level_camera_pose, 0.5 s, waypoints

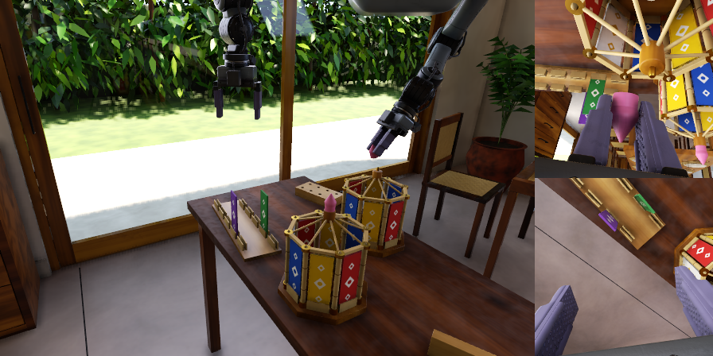R -77 182 908, 0 100 0, 98 0 -18, 94. L 331 304 982, -55 82 -16, 27 -1 -96, 25. Base. Camera 600, 0 38 93, 100 -1 0
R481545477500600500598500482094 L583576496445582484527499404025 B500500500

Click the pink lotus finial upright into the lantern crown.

L585577493446572456562498421013
